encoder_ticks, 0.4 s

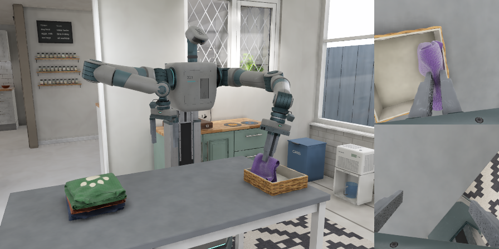R joints 112 67 -123 134 -93 75 -53, 430 -345 162, 0 0 -100, -89 -45 0, 128. L joints 89 7 -106 48 114 -68 35, 775 -6 125, -1 -28 -96, -3 -96 28, 13. Torso joints 714. Base. Camera 1744 -844 517, -89 42 -19, 43 90 -1
3322,2811,648,3567,994,2900,1449,128,3064,2123,845,2593,3340,1276,2441,13,714,0,0,2048

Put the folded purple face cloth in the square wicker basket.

3322,2811,648,3567,994,2900,1449,128,3053,2122,841,2583,3333,1274,2438,8,714,0,0,2048
